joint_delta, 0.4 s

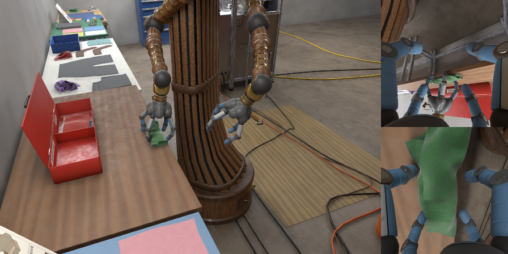R joints 13 -57 39 117 23 -70 -48, -77 -531 860, -12 -14 -98, 99 4 -12, 123, tips 0 -80 179, 66 0 179, 0 63 179, -68 0 179. L joints -56 51 -38 27 65 -79 -149, 241 -475 932, -56 -12 -82, 71 -57 -40, 119, tips 0 70 179, 70 0 179, 0 -69 179, -69 0 179. Torso joints 601. Base. Camera 654 -1505 1599, -42 75 -51, 88 47 -3

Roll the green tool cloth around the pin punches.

R490496487498463508530511t500502499i512500500m500515500r489500500 L499501500498500501499501t500500500i500500500m500500500r500500500 B500500500
